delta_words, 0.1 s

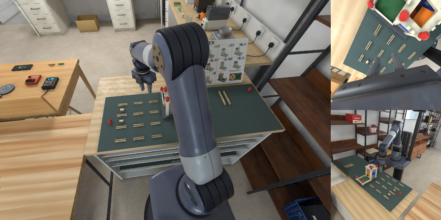R -101 545 539, 1 100 0, 86 0 -51, 35. Base. Camera 747, 0 80 60, 100 0 0

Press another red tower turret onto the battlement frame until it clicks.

R left 51 down 18 near 18 cw 6 B500500500
